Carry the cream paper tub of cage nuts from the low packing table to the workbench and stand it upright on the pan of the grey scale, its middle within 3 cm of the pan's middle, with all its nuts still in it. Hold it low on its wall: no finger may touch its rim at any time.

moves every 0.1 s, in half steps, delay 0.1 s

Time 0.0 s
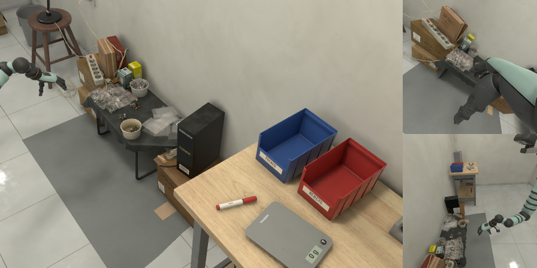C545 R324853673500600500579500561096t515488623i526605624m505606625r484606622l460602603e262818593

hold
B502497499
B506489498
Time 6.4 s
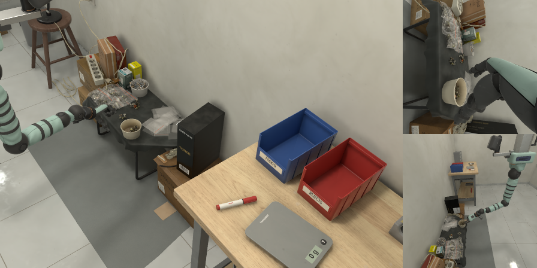C545 R400882650563578504510487599096t515488623i526605624m505606625r489540566l473538559e320829554

R506524512493474480500
R507522510493474480500
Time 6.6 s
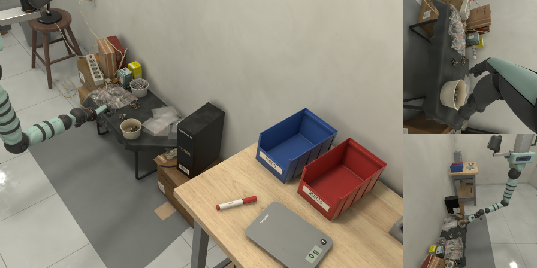C545 R401885651568573508499490600096t515488623i526605624m505606625r489540566l473538559e321829555

R509522512493476480500
R507520510493478482500
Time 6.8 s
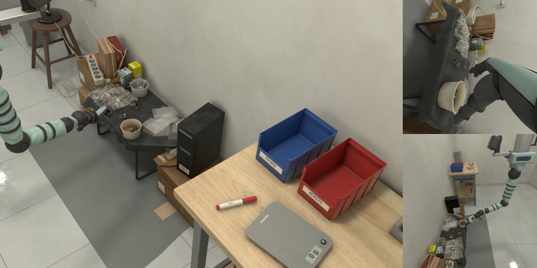C545 R402887653573567513488494599096t515488623i526605624m505606625r489540566l473538559e322829556

R506516509495482486500
R504512505496486489500
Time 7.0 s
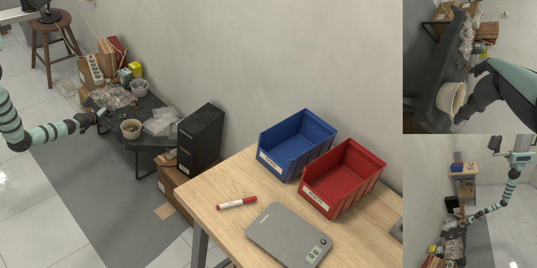C545 R403889654576563517480497598096t515488623i526605624m505606625r489540566l473538559e323828557

R502508504496490492500
hold
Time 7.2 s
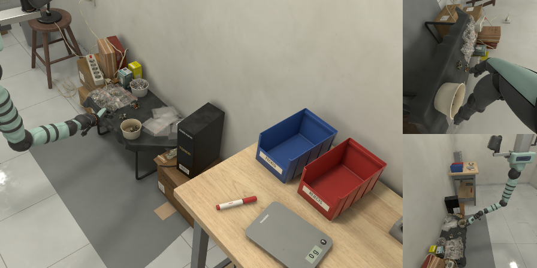C545 R403890655578560520476500597096t515488623i526605624m505606625r489540566l473538559e324828558

R502500501500498500500
R500500500
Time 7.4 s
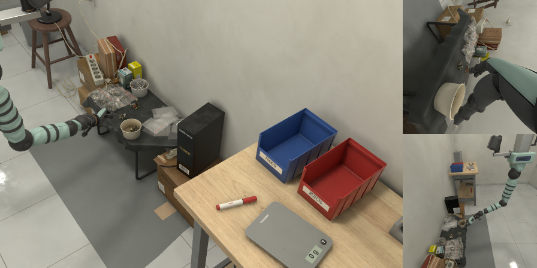C545 R403890655578559520474500597096t515488623i526605624m505606625r489540566l473538559e324828558

hold
hold
R509512502
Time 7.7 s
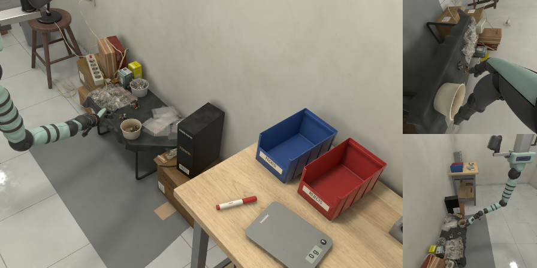C545 R403890655578560521474500597096t515488623i526605624m505606625r489540566l473538559e324828558

R515526504
R521534506
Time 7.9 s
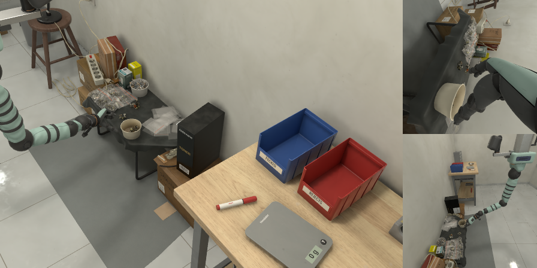C545 R404891655578560521474500597096t515488623i526605624m505606625r489540566l473538559e325828559

R524538505
R530540507
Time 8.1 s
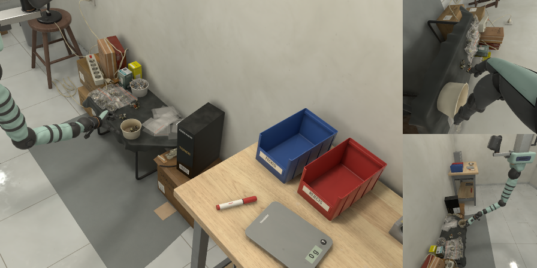C545 R406895656578560521474500597096t515488623i526605624m505606625r489540566l473538559e328828562

R536538509
R537530510
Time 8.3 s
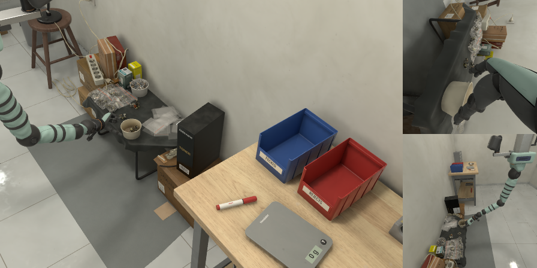C545 R409900656578559521474500597096t515488623i526605624m505606625r489540566l473538559e332827565

R533524509
R528520506
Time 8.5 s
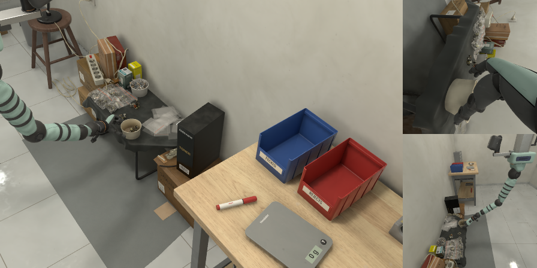C545 R414903658578559521474500597096t515488623i526605624m505606625r489540566l473538559e337825570

R524514505
R516510505
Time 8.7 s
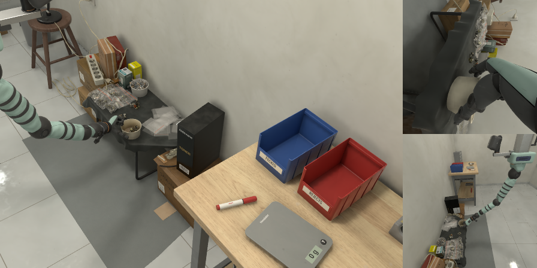C545 R417906658578559521474500597096t515488623i526605624m505606625r489540566l473538559e342823573

R510506503
R506502502
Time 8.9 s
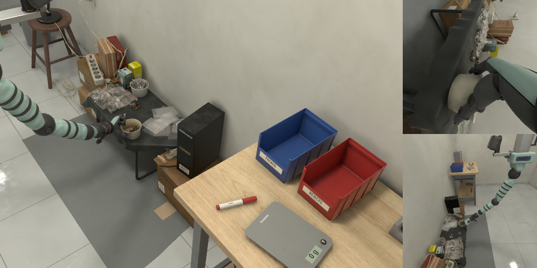C545 R419907659578559521474500597096t515488623i526605624m505606625r489540566l473538559e345821576

hold
hold
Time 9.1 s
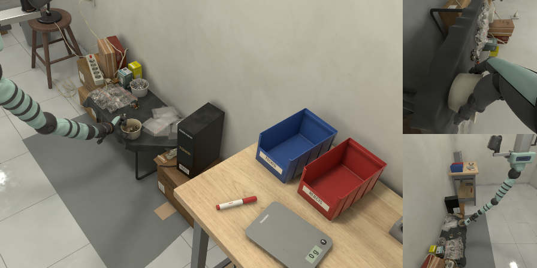C545 R420907659578560521474500597096t515488623i526605624m505606625r489540566l473538559e347820577

Rt500502501i500499501m500498500
Rt500505501i500495501m500495500
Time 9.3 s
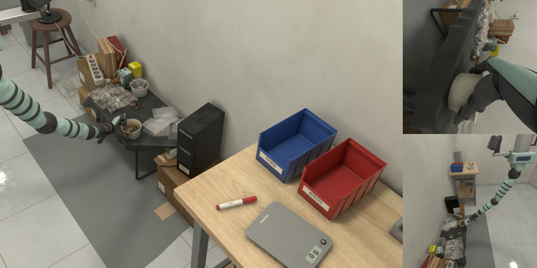C545 R420907659578560521474500597096t515488623i526605624m505606625r489540566l473538559e347820577

Rt500508501i499492501m500492500
Rt500507501i499491500m500500501
